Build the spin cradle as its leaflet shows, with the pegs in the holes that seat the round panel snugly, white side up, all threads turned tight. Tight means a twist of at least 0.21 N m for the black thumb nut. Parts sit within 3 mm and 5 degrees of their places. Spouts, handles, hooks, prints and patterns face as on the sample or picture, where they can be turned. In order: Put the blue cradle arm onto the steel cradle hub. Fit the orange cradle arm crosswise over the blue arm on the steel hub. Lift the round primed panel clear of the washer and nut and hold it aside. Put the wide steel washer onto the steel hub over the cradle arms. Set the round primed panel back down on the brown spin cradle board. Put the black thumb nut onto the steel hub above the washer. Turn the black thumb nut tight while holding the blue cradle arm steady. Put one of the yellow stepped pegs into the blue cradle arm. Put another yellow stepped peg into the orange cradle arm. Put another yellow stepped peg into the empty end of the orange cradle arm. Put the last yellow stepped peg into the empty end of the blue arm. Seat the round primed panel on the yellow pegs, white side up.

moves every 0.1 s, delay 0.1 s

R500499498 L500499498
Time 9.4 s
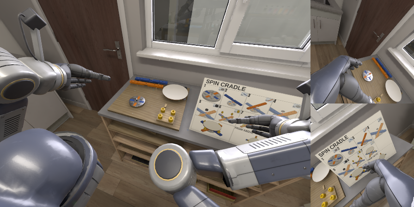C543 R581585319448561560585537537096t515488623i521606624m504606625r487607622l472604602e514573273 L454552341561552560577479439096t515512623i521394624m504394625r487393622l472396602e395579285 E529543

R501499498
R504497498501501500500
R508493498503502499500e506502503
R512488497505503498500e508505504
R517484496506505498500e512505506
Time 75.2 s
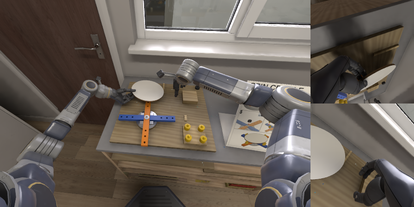C550 R535617374500600500513500599042t515519624i524577625m506575625r490540565l479539559e597567303 L472627380594495534495400499001t514460624i523444624m504445624r490457556l478458551e409602284 E500550

R541499531501512500500t499500500i500499500m500500501r500500501l500500501e499499501
R541499531500512499500i500499500e497496502
R541500531500511499500t500499500e494497504
R540502531501510500500m500500499e492500505
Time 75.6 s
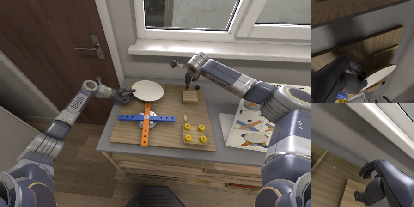C550 R553618388500600499530501595040t515519624i524575625m506575626r490540566l479539560e597566302 L472627380594495534495400499000t514460624i523444624m504445624r490457556l478458551e409602284 E500550

R538509529501510500500e488504507
R536517526501510500500e485507508
R532523524501509500500
R526526519501507499500
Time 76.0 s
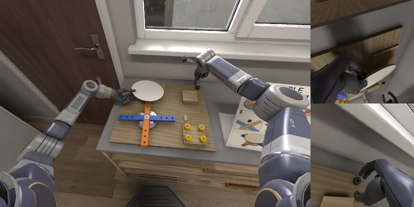C550 R571625403499600500546501589041t515519624i524575625m506575625r490540566l479539560e591568306 L472627380594495534495400499000t514460624i523444624m504445624r490457556l478458551e409602284 E500550

R517524512501505499500
R510517507
R504508502500501500500 L500499498
hold
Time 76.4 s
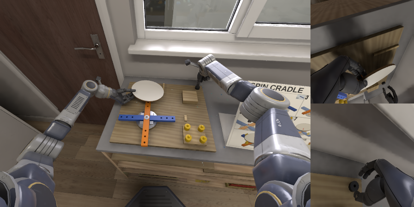C550 R577633407500600500550500587041t515519624i524575625m506575625r490540566l479539560e586572307 L472627380594495534495400499000t514460624i523444624m504445624r490457556l478458551e409602284 E500550

hold
hold
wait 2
R499499498
hold
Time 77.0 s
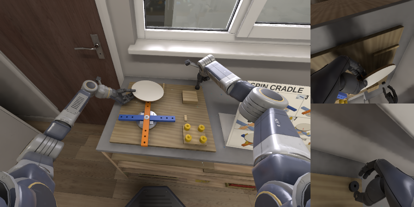C550 R577633407500600500550500587041t515519624i524575625m506575625r490540566l479539560e586572308 L472627380594495534495400499000t514460624i523444624m504445624r490457556l478458551e409603284 E500550

hold
R500505498
R500512497
R500516497 Lt499472486i498511496
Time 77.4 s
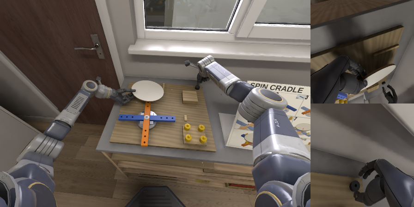C550 R577636407500600500550500586041t515519624i524575625m506575625r490540566l479539560e585573308 L472627380594495534495400499000t514460624i523444624m504445624r490457556l478458551e409603284 E500550

R501515498
R501512498
R500508498
R499503499
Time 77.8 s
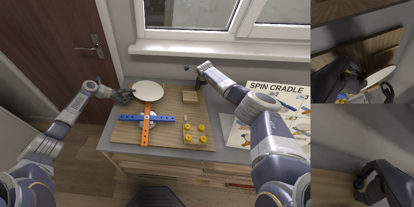C550 R577641407500600500550500587041t515519624i524575625m506575625r490540566l479539560e584576307 L472627380594495534495400499001t514460624i523444625m504445625r490457556l478458551e409602284 E500550

hold
hold
R500500498t500504500i500496500m500497500
Rt500505500i500495500m500496500
Ri500495500m500496500
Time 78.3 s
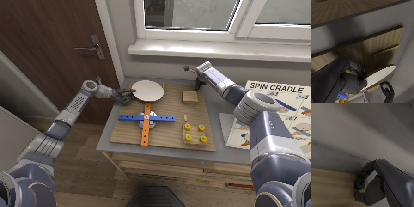C550 R577641407500600500550500587038t515520624i524573625m506573625r490540566l479539560e584576308 L472627380594495534495400499001t514460624i523444625m504445625r490457556l478458551e409603284 E500550

Rt500504500i500494500m500496500
Rt500504500i500495500m500496500
Rt500504500m500496501
Rt500503499m500499500
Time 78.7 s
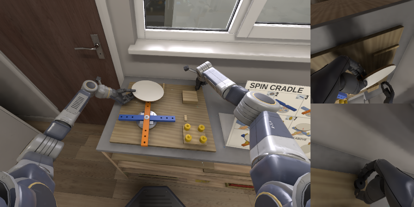C550 R577641407500600500550500587029t515525624i524568626m506568625r490540566l479539560e584576308 L472627380594495534495400499001t514460624i523444625m504445625r490457556l478458551e409603284 E500550

Rt501511497i499494498m500496498r500500498l500500498
Rt502519495i499490497m500493497r500500497l501500497
Rt502520495i498489497m500491497
Rt502520494i498489497r500500497l501501497
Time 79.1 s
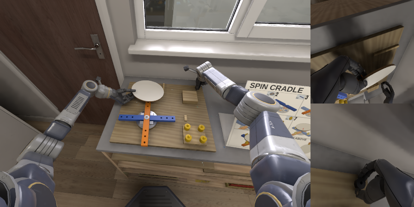C550 R577641407500600500550500587025t515527624i524567625m506567625r490540564l479539558e584576308 L472627380594495534495400499001t514460624i523444625m504445625r490457556l478458551e409602284 E500550

Ri498488497m499490497r500500497
Rl500500498
Rt501518495r499500497l500500498
hold
Rt501516495i499489497m500492497r500500497l500501498
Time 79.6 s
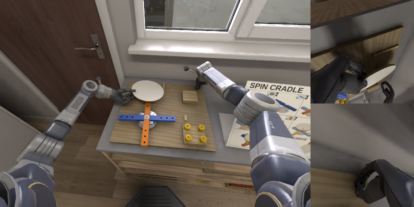C550 R577641407500600500550500587024t515527624i524566625m506567625r490540560l479540554e584576308 L472627380594495534495400499001t514460624i523444625m504445625r490457556l478458551e409603284 E500550

R500497498t501515496i499491498r500501497l500501498
R500493498t501514496i499492498m500493497l500501498
R500488498m500494498l500501498
R500484497t501513497r500501499
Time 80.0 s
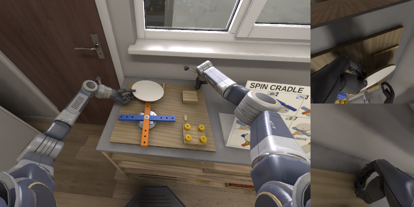C550 R577640407500600500550500586025t515527624i524566625m506567625r490541557l478541552e584576307 L472627380594495534495400499001t514460624i523444625m504445625r490457556l478458551e409602284 E500550

R497478491501499500500e513489497
R493474484500497500500r500502499
R489470475500496500500t501513497i499493498
R485468468500495500500
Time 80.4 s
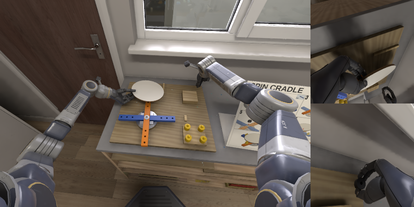C550 R574630402500600500548500588025t515526624i524566625m506567625r490543556l478542551e591572305 L472627380594495534495400499001t514460624i523444625m504445625r490457556l478458551e409603284 E500550

R481476462500493500500e527492483
R479486457499492500500e524495483
R477493453499491500500e522500482
R476496451499491500500e519501483 L502498499
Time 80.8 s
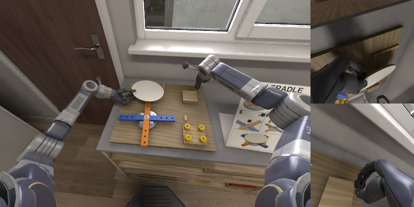C550 R566621385501600501538499592025t514526624i524566625m506567625r490543556l478542551e603568298 L472627380594495534495400499001t514460624i523444625m504445625r490457556l478458551e409603284 E500550

R476498451499491501500e516502484 L511492498t498472486i498512495
R476498451499491501500e514502485 L523486497
R475499451499490500500e511501488 L535485495
R475499451499490500500e508503490 L543486495
